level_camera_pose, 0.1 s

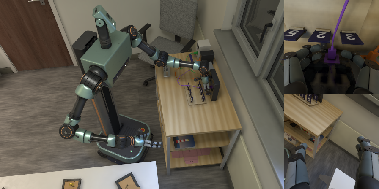R -37 1417 781, 82 49 30, 52 -38 -77, 126, tips 0 -75 146, 12 74 147, -12 74 147. L 388 1508 1278, 15 99 -1, -8 2 100, 48, tips 0 32 132, 12 -33 136, -12 -33 135. Base. Camera 1558, -6 77 63, 100 8 0
R491854445582549530552462423126t500500500i500500500m500500500 L597877570515599499492502600048t500500500i500500500m500500500 B500500500

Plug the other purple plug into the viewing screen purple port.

L594870570517599498492503600066t500511511i500491509m500491509
